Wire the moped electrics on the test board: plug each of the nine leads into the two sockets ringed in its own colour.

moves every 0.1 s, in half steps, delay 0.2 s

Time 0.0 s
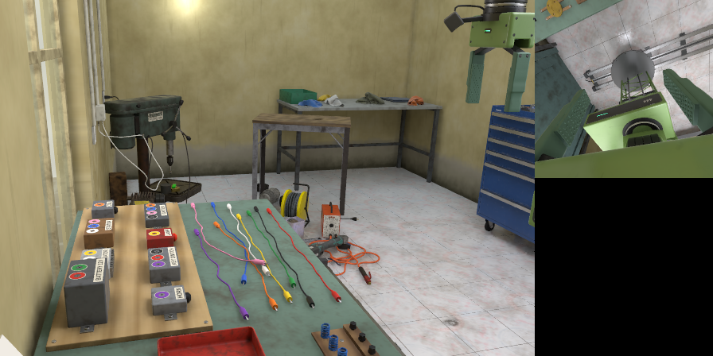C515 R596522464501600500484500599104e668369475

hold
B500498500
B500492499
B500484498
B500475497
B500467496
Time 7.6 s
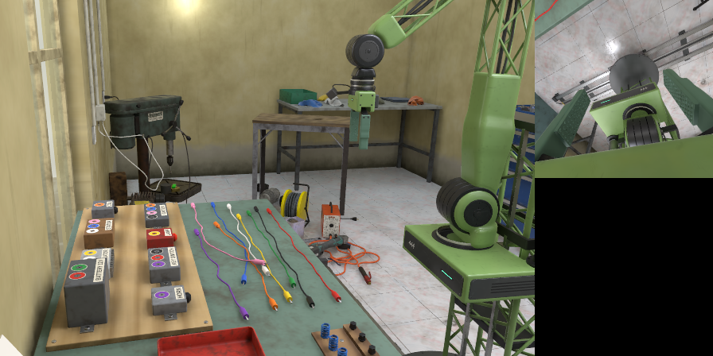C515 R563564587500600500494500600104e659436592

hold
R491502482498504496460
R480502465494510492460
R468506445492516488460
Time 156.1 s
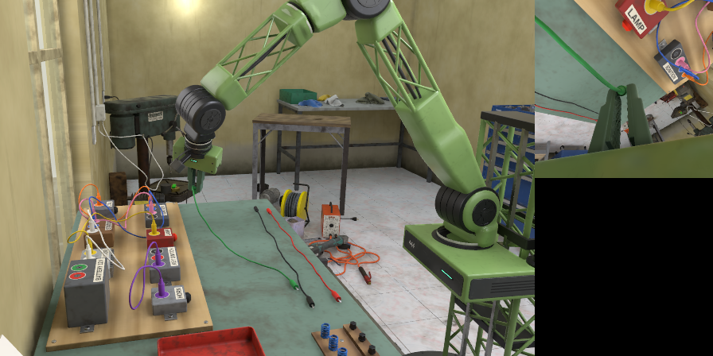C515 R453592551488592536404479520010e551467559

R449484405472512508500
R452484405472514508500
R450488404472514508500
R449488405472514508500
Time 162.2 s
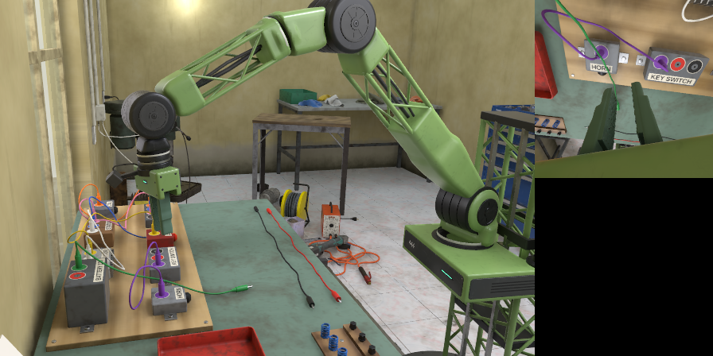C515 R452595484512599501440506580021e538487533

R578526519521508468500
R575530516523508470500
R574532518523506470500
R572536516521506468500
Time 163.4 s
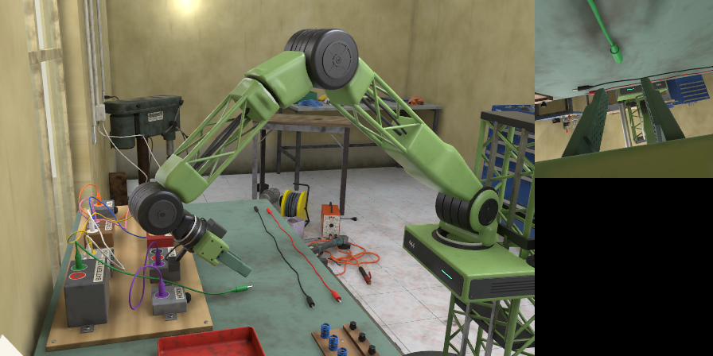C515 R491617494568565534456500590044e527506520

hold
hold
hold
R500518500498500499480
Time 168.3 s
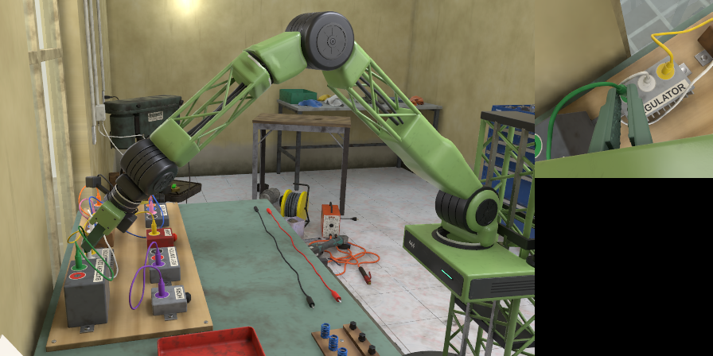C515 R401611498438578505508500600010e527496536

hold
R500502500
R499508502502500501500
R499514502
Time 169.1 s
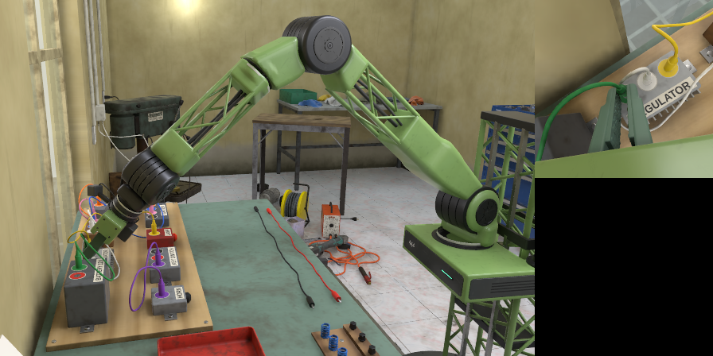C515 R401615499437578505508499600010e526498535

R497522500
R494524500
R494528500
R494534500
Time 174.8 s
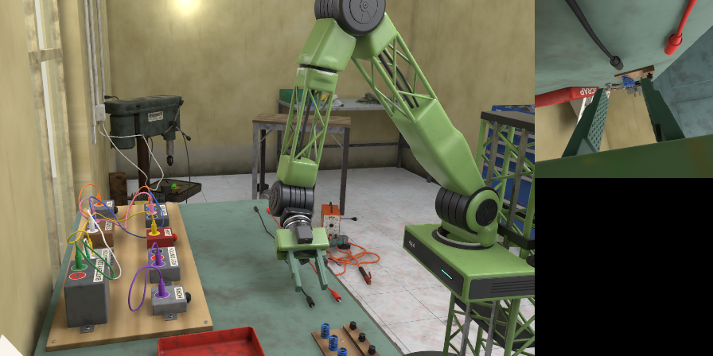C515 R525620477516550415598500518044e545477544

R503518497500500500480
R501534496
R500540497
R500530500
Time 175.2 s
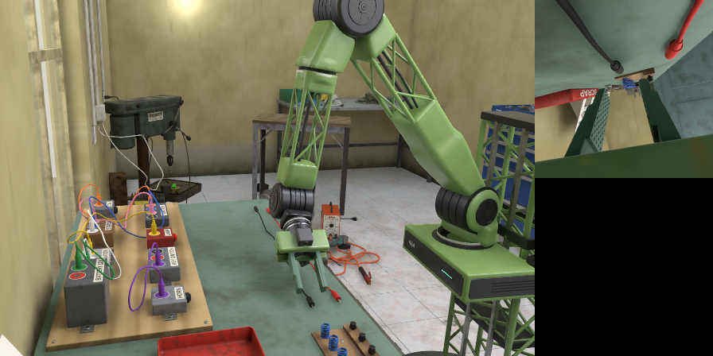C515 R526622476516550415598500518035e544478543

R500520500
R501510498
hold
R500504500500500500500
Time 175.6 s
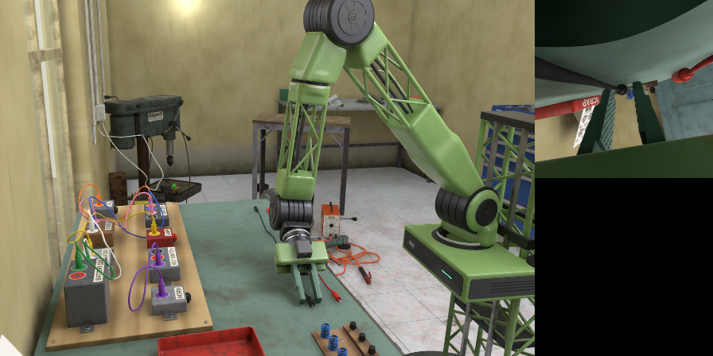C515 R525628476516550415598500518025e539483541

R500504500500500500490
R500504500500500500476
hold
hold
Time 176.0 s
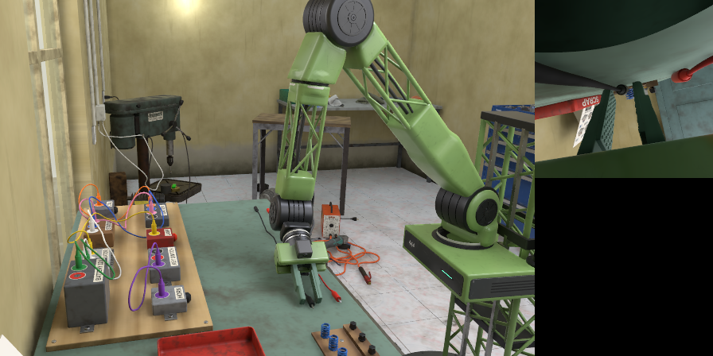C515 R526628476516549415598500518023e538483541

hold
hold
R500494500502500501500
R500480500503498503500
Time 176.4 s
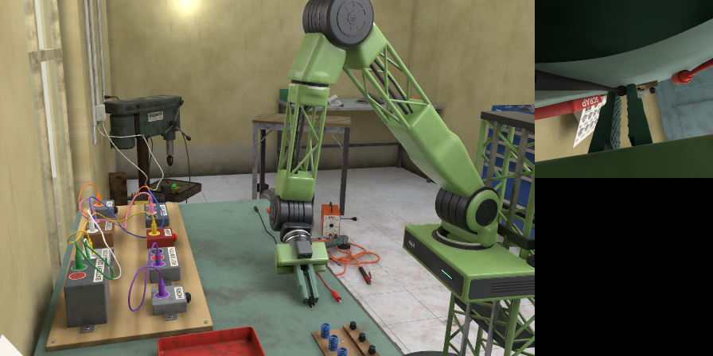C515 R526628476516549415598500518010e538484540

R496464502508494506500
R489450507514490512500
R474444512517486517500
R461446519522484521500
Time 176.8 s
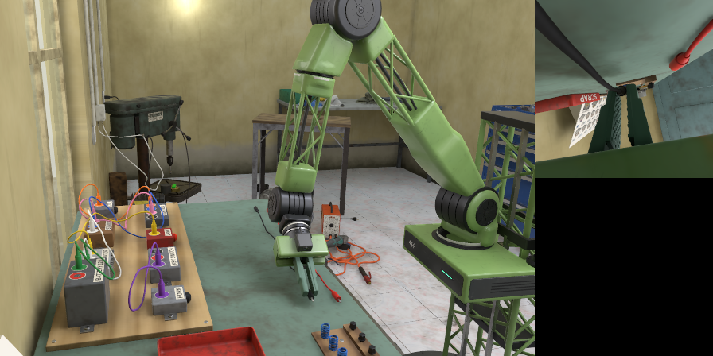C515 R525623476517553417598502521010e542479542

R445452525525484523500
R438456527526482525500
R433462530526482525500
R430468530525482523500
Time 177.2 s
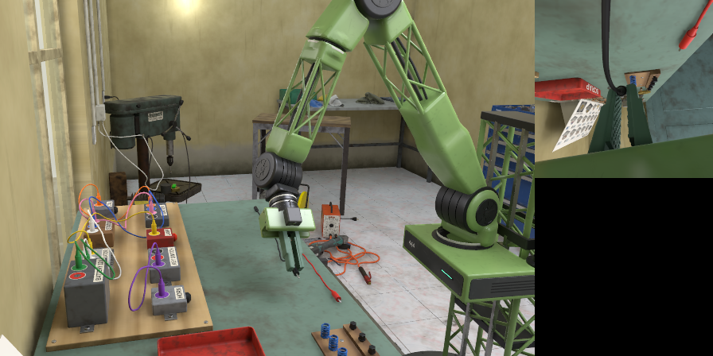C515 R516611481516569429593513534010e555468548

R431470533525482523500
R429476532526482525500
R426478532526482525500
R426478532526482525500
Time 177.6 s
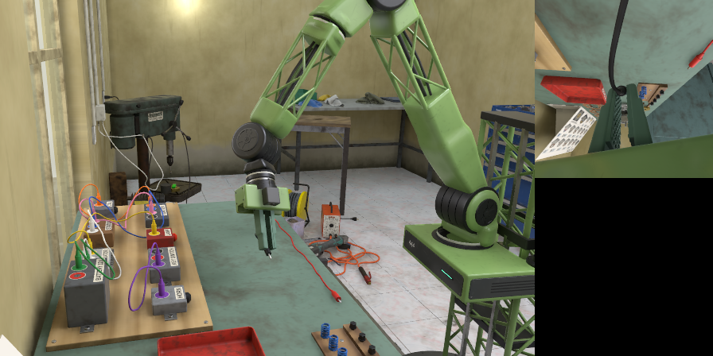C515 R501605487512583445584521550010e561463552

R426482535526482525500
R426484535526482525500
R425486534525482523500
R425488534525482523500
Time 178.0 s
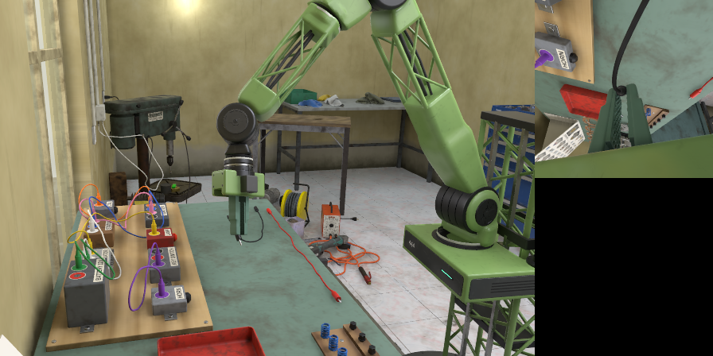C515 R485600495502593463572524565010e561463553

R424490535526482525500
R424492535526482525500
R424496535526482525500
R422500537526482525500
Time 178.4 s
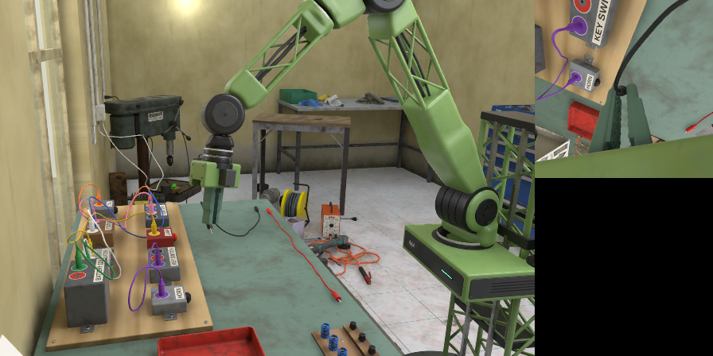C515 R468597502489597480558522578010e559464552

R421504535528482523500
R421508535528482523500
R424518535526482525500
R429530535526482525500
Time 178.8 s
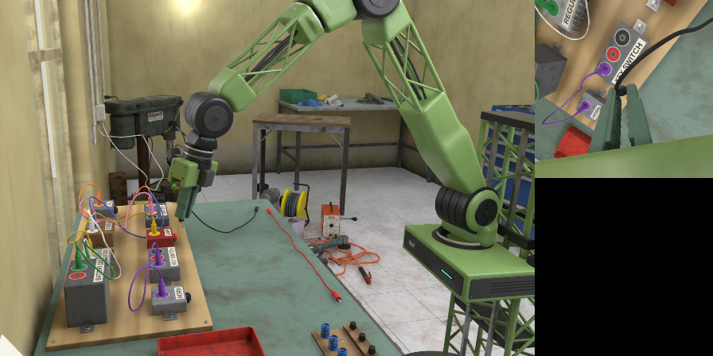C515 R451596509474596497543515589010e555468550

R444544526523484522500
R467556514520486520500
R489554507516488516500
R499546502511492509500
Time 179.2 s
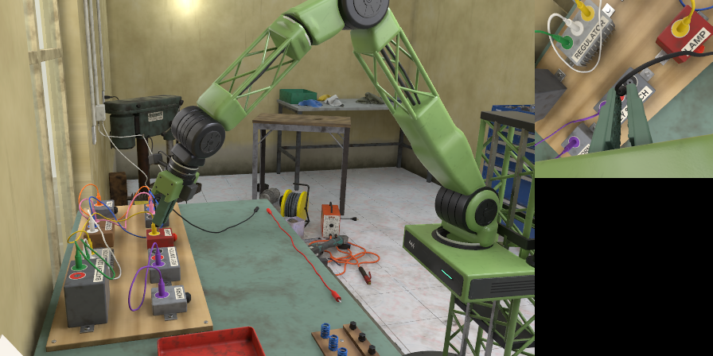C515 R437603515457590509530505595010e548473547

R502528501
hold
hold
hold
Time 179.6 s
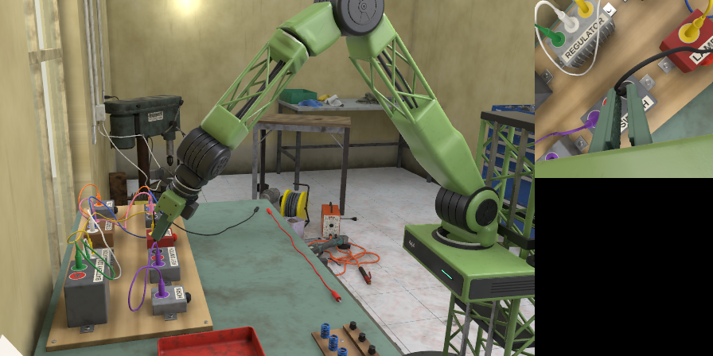C515 R436611516452587512525500597010e544477544

hold
hold
hold
hold
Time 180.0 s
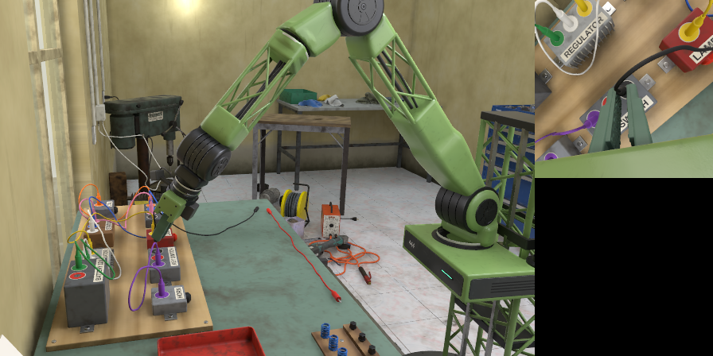C515 R436611516452587512525500597010e544477544

R499508502502500501500
R499516502
R499520502
R502516501
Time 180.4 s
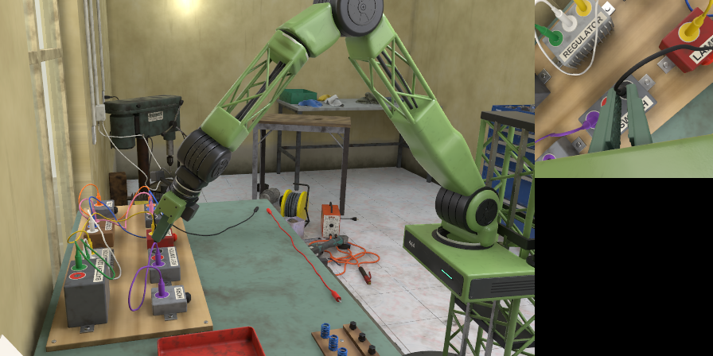C515 R436612516451587513525500597010e544478544

R500516500
R498516499
R497522500
R496524502
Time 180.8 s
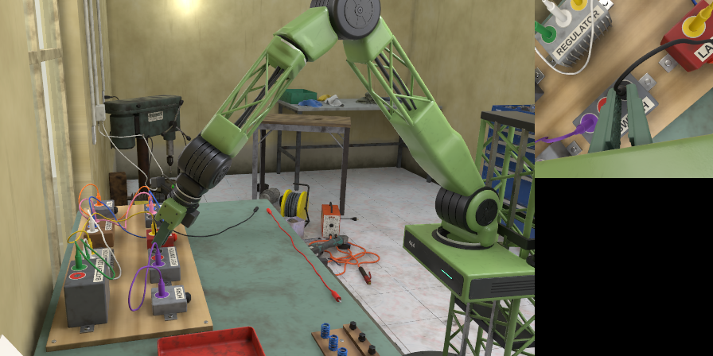C515 R436616516451586513525500597010e542479543

R496528502
R496534502
R496526502
R496522502
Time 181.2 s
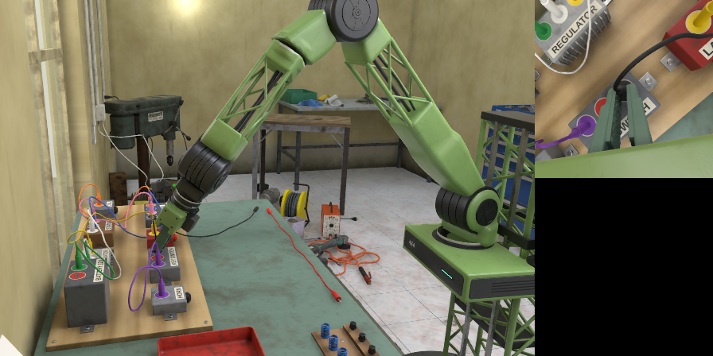C515 R436618516451586513525500597010e541481542

R499510502500500497500
R500498500
R502496501
hold
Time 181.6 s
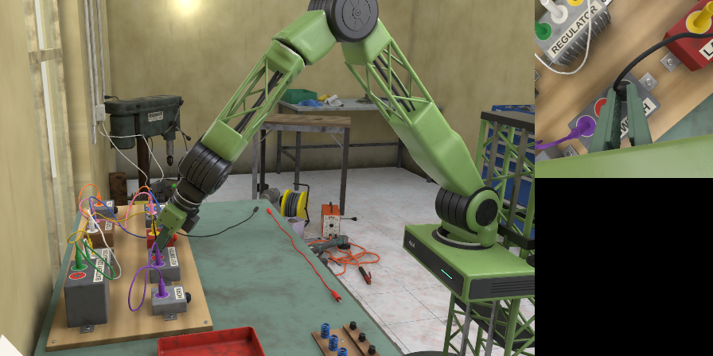C515 R436618516451586513525500597010e541481542

hold
R502496501500500500511
hold
hold
hold
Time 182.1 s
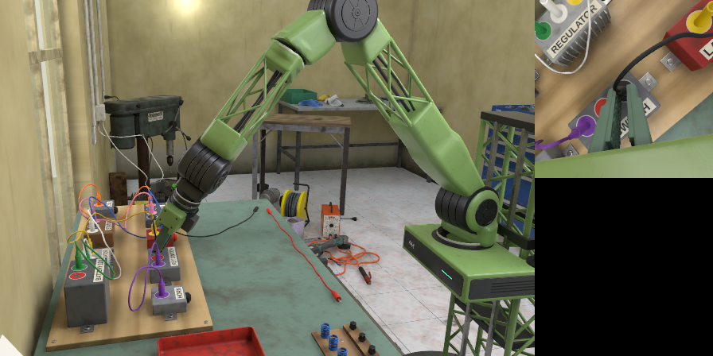C515 R436618516451586512525500597011e541481542

R501496498
R507488498
R514478496
R519466495501498498500
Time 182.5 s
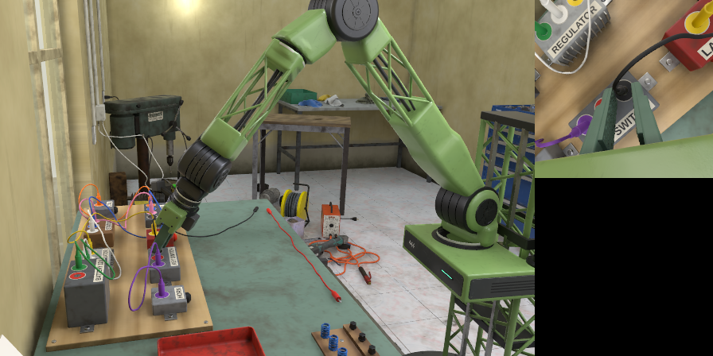C515 R436617516451586512525500597021e541480542

R527456499504496495500
R538448508507492488500
R543450526513486482500
R547458547514480478500
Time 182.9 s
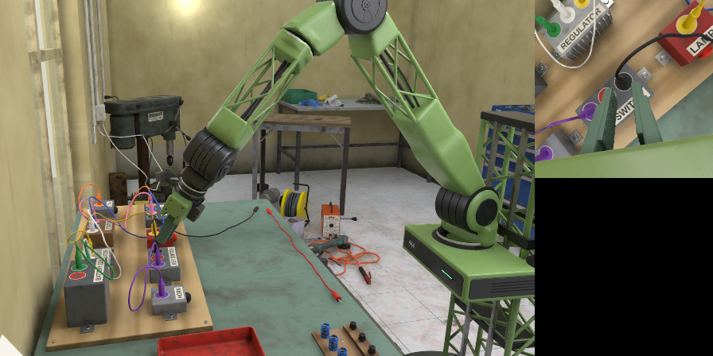C515 R440610516452587513523499597021e546475543

R545472564515478473500
R545478571516478472500
R544482576517478473500
R541486579517478473500
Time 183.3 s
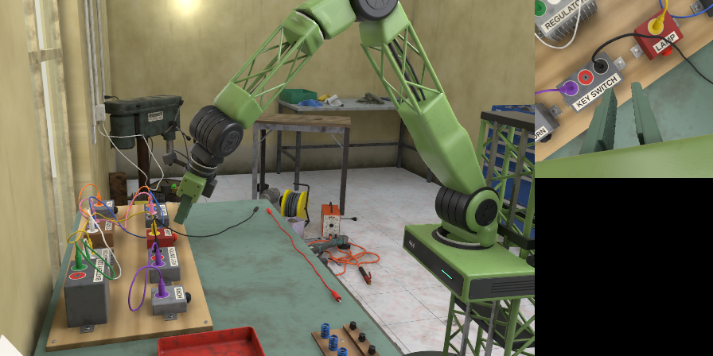C515 R450601525464592516509486599021e554468550

R538490579519478471500
R538494579519478471500
R538494582517478473500
R537496583517478473500
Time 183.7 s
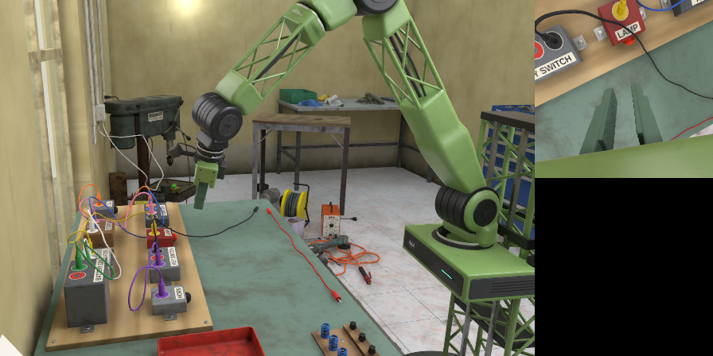C515 R459598541480595523488474596021e556465557

R536498582519478471500
R535498579519478471500
R534500581517478473500
R533502582517476473500
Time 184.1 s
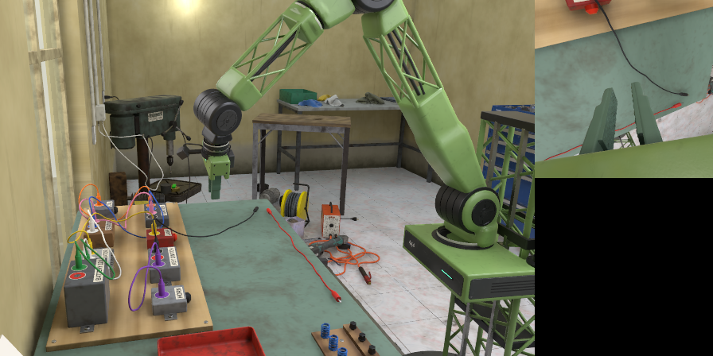C515 R467597559494594533467467588021e556463563

R533504582517476473500
R531504581517478473500
R531504581517478473500
R531508581520478473500
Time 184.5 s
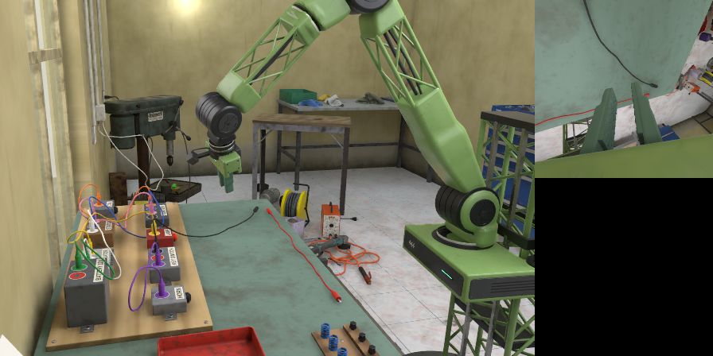C515 R474597576506589545445466576021e555463568

R531510581519478474523
R531512578517478473500
R530512580517478473500
R528516578517478473500
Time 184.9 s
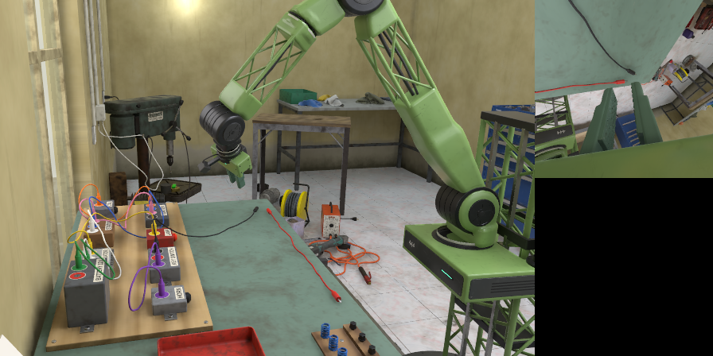C515 R481599593514581557427469561024e552465572

R527520577517478473500
R528526576517476473500
R525534570519476474500
R523540566519478474500
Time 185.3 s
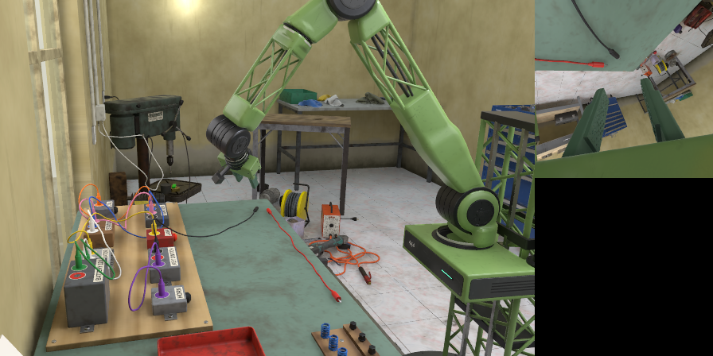C515 R487602611519569570413479544044e547468577

R518548554516480474500
R512552536514482478500
R506550518511486483500
R500540506508492491500
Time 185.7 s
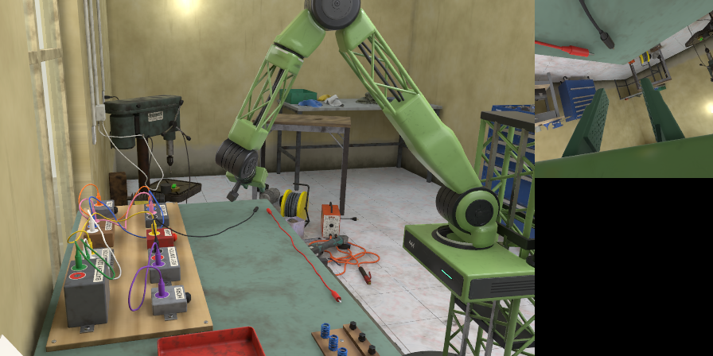C515 R492611625519556581404493527044e538475580

R499524502503496497500
hold
R500502500
hold
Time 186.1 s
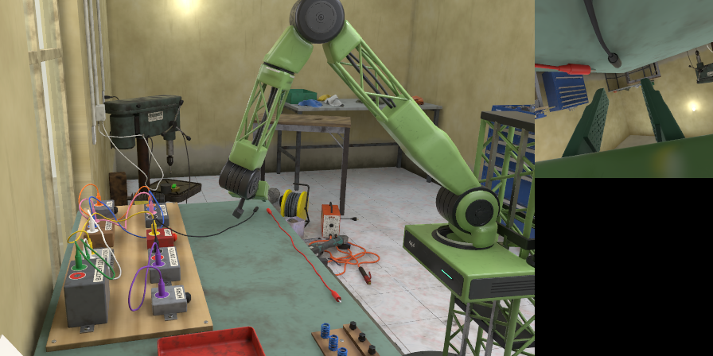C515 R493619627517550585402500520044e529482578

hold
R503518500500502500480
R503536500
R500542500
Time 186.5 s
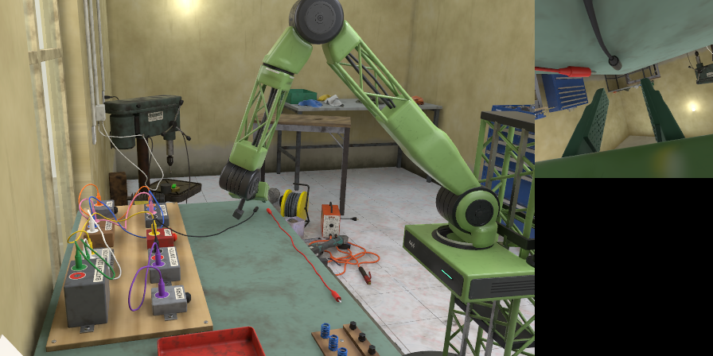C515 R493620627517550585402499520044e529482578

R502532501
R500520500
R500510500
hold
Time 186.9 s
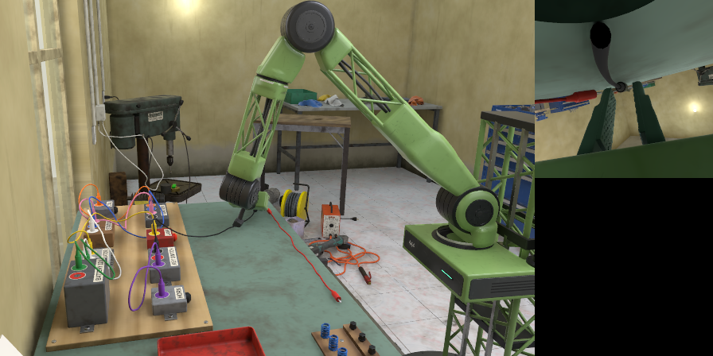C515 R493627627518550585402500521024e524487578

R500504500498502499476
hold
hold
hold
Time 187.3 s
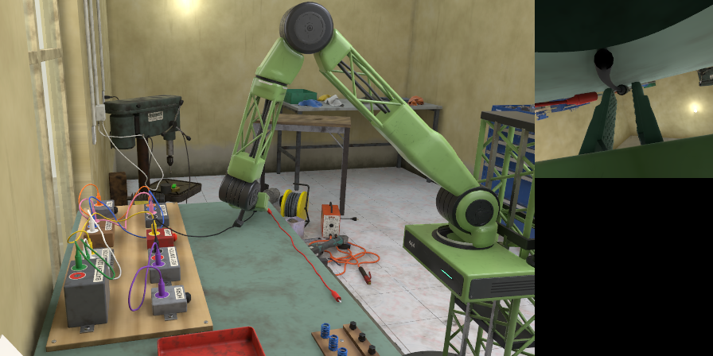C515 R493628627519550585402500521017e523488578

hold
hold
R501496498499500502500
R501486498497502503500
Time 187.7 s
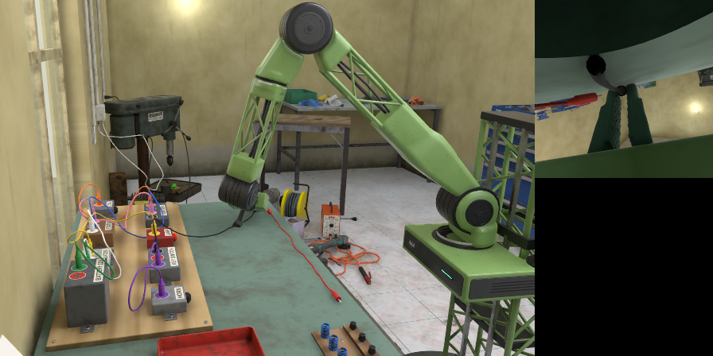C515 R493628627519550585402500521010e523488578

R498474499496506507500
R494462498494512513500
R489456491492516519500
R479456485488520524500
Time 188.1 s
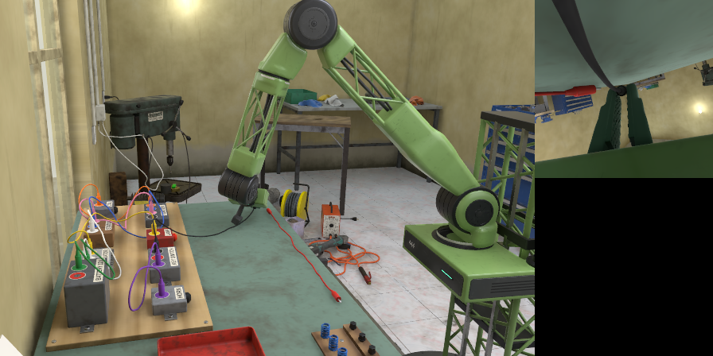C515 R493624627519552583403497524010e526485579

R468460479487522525500
R461462475487524525500
R458468472487524525500
R456474471487522528500
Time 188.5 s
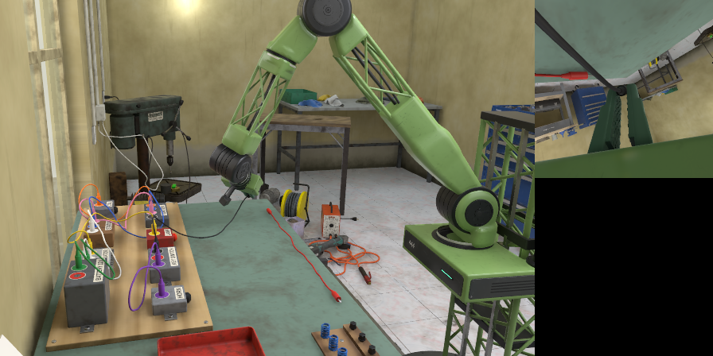C515 R488615623521563575410483540010e534477581

R455476470487522528500
R453476469485522527500
R450480469485522527500
R453482469488524527500
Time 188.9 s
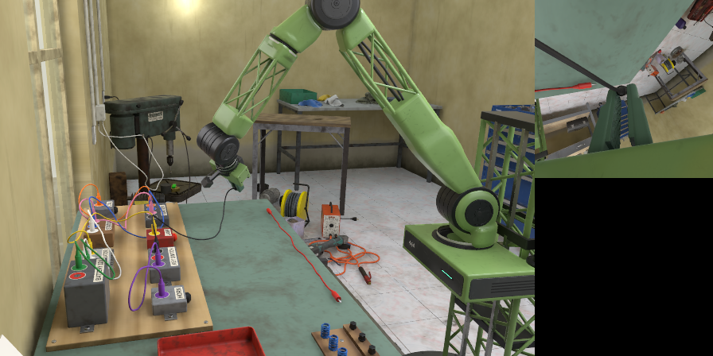C515 R478609617520574564423471557010e539473582

R452484467488524527500
R449484468485522527500
R449484468485522527500
R449486468487522528500
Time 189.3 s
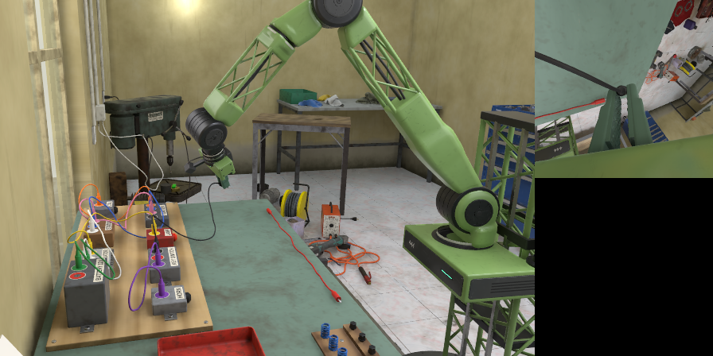C515 R468605610515583554441464572010e541472582

R449490468487522528500
R449488468485522527500
R446490468485522527500
R446492468488522527500
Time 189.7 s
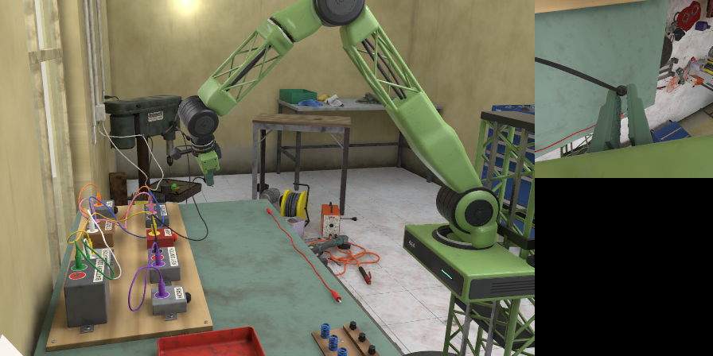C515 R457602603505590543462462584010e542471582

R447494466487524528500
R446494465485524527500
R446494465485522527500
R445496467487522528500
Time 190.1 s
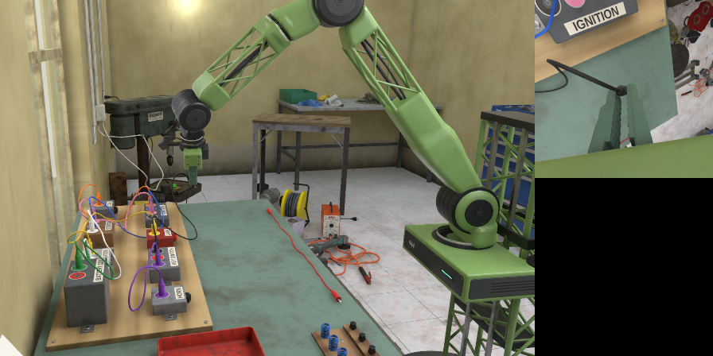C515 R445601596494594534485465593010e541471582

R446500468487522528500
R446502468485522527500
R445506467485522527500
R445510467487522528500
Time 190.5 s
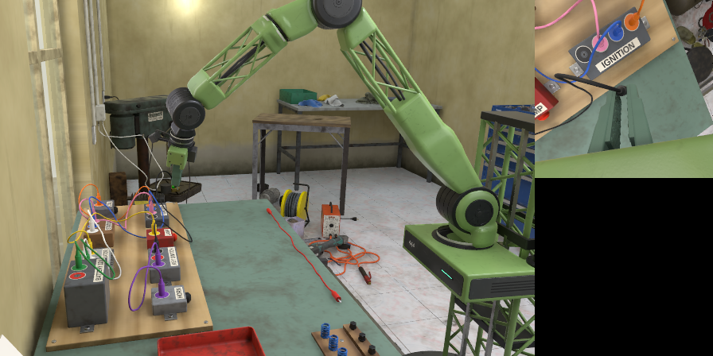C515 R433600588480594527507474596010e540472581

R449520470488522527500
R457532474488524527500
R469540481488522527500
R483544489489518522500
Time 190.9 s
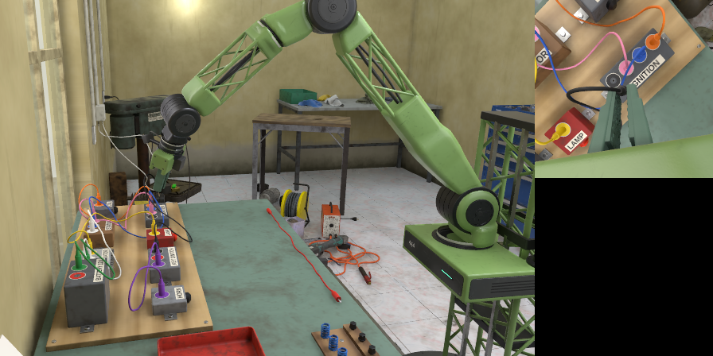C515 R422603582466591523528487595010e536476578

R494540498492512516500
R498530499494508510500
R501516498
R501508498
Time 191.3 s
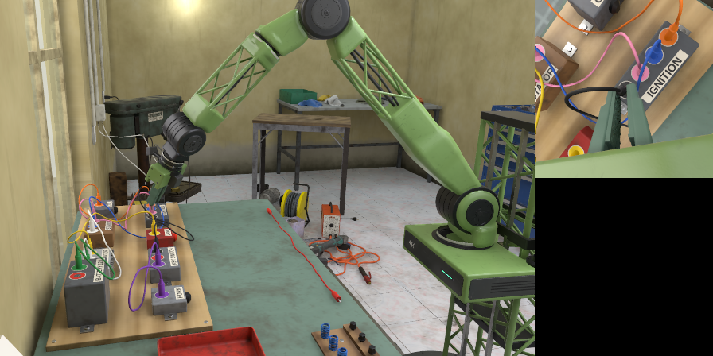C515 R418612580455587521540499592010e533479577

hold
hold
hold
R500506503499500502500
R499514504499500504500
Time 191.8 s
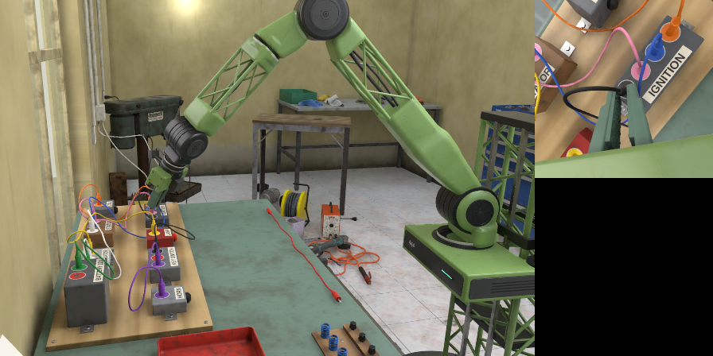C515 R419614579455587521541500591010e532480577

R497518503
R500516500
R500516500
R500518500
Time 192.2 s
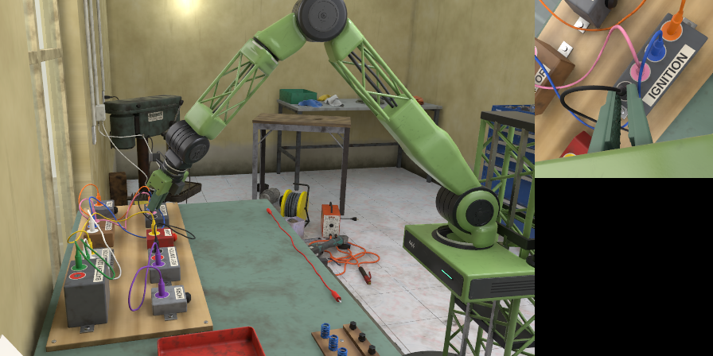C515 R418616580453586520541501591010e531481577

R497524500
R496522502
R495524503
R495528503
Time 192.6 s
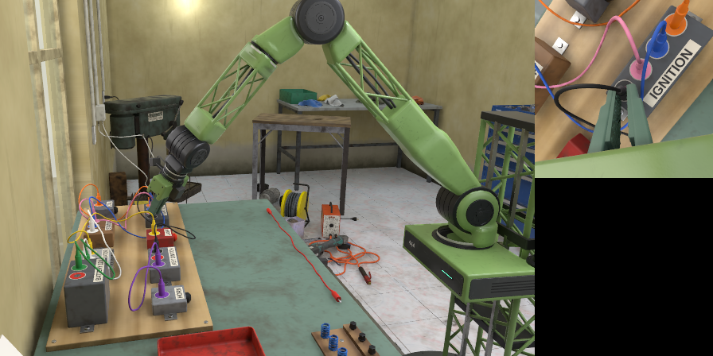C515 R419619580453586520541501591010e529482577

hold
hold
R499512502
R500500500
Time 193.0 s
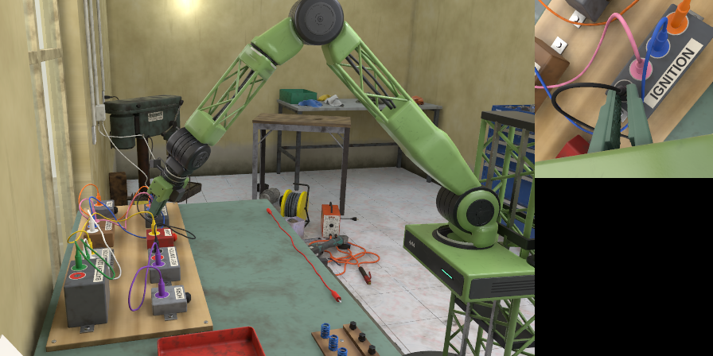C515 R418620580452585521541501591010e528483576

R502496501
hold
hold
R502496501501500498511
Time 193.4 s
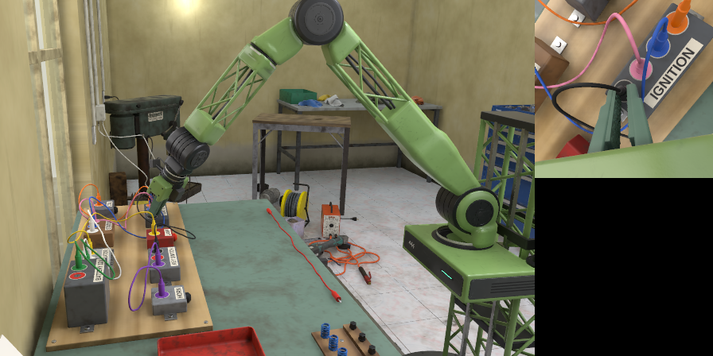C515 R418620580453586520541501591010e529483577

hold
hold
R500498500
R501494498
